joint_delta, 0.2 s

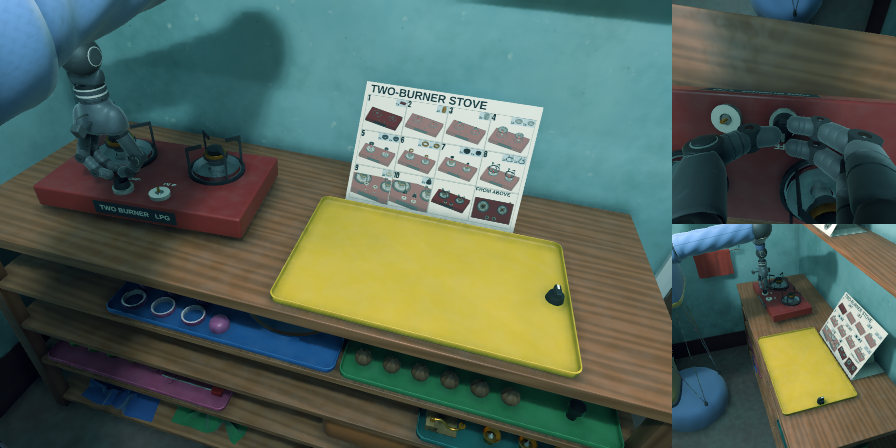R joints 99 1 -115 95 -68 7 85, 680 161 114, 0 -5 -100, -14 99 -5, 5, tips 0 -15 159, 15 13 160, -15 13 160. Torso joints 749. Base. Camera 13 -562 677, 75 24 -61, 33 -94 5

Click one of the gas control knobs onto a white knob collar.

R502502502503498501501495t500514491i500488493m500488493 B500500500
